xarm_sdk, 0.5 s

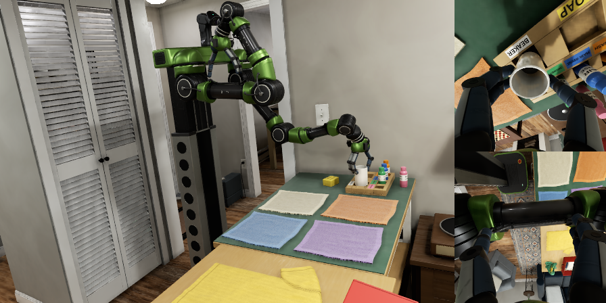R 261 -208 1442, 0 0 -100, 100 0 0, 126, tips 0 -75 146, 12 74 147, -12 74 147. L 701 192 921, -1 -1 -100, 65 76 -2, 49, tips 0 33 145, 12 -32 147, -12 -33 147. Base. Camera 1072 -1461 1437, -54 81 -22, 84 53 -12
right.set_servo_cartesian([261.1, -207.6, 1441.5, -179.8, 0.2, 90.0])
right.set_gripper_position(850)
right.move_thumb(0.0, -74.9, 145.6)
right.move_index(11.5, 73.6, 146.7)
right.move_middle(-11.5, 73.6, 146.7)
left.set_servo_cartesian([701.1, 192.2, 920.9, -179.1, 0.2, 139.8])
left.set_gripper_position(329)
left.move_thumb(0.0, 33.4, 145.0)
left.move_index(11.5, -32.5, 146.6)
left.move_middle(-11.5, -32.7, 146.5)
base.move(0.0, 0.0, 0.0)

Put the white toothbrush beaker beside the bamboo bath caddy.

right.set_servo_cartesian([260.8, -207.7, 1441.6, -179.8, 0.1, 90.0])
left.set_servo_cartesian([701.9, 191.8, 906.7, -179.1, 0.2, 139.8])
left.set_gripper_position(232)
left.move_thumb(0.0, 22.7, 143.2)
left.move_index(11.5, -24.2, 145.3)
left.move_middle(-11.5, -23.2, 145.4)
base.move(-0.1, 0.0, 0.0)
